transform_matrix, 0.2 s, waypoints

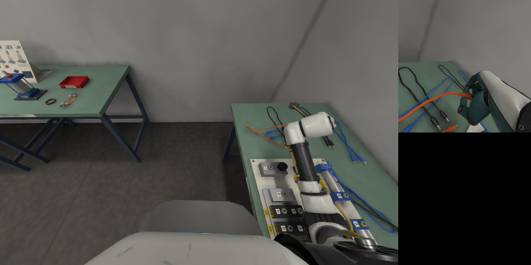R 490 -497 162, 30 -22 -93, 47 -81 34, 2, tips 18 34 106, 19 57 107, 6 46 62, -10 43 56, -22 42 50. Base. Head 2 52. Camera 70 -2 644, 61 2 -79, 3 -100 0
matrix: 0.829 0.472 0.300 0.490 0.541 -0.812 -0.217 -0.497 0.141 0.342 -0.929 0.162; gripper: 0.002; thumb: 0.018 0.034 0.106; index: 0.019 0.057 0.107; middle: 0.006 0.046 0.062; ring: -0.010 0.043 0.056; little: -0.022 0.042 0.050
base: 0.000 0.000 0.000
head: 0.030 0.905

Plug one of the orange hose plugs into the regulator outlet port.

matrix: 0.750 0.656 0.080 0.492 0.641 -0.692 -0.332 -0.537 -0.163 0.301 -0.940 0.162; gripper: 0.000; thumb: 0.019 0.047 0.100; index: 0.021 0.043 0.099; little: -0.022 0.042 0.051
